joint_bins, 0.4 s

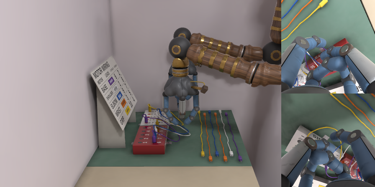R joints 13 4 -11 105 3 -108 -84, 564 -255 129, 2 4 -100, 12 99 4, 0, tips 0 9 163, 20 0 179, 0 -25 113, -19 0 179. L joints 5 7 -23 102 4 -107 -64, 565 98 128, 2 -4 -100, -12 99 -4, 0, tips 0 -11 160, 20 0 179, 0 25 113, -20 0 179. Torso joints 604. Base. Camera 522 1474 600, 14 -96 -25, -99 -12 -6

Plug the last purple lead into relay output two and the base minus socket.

136 95 137 152 118 134 96 0 128 129 126 128 128 128 128 128 128 128 128 128 135 90 134 156 110 132 98 1 128 128 128 128 128 128 128 128 128 128 128 128 128 128 128 128
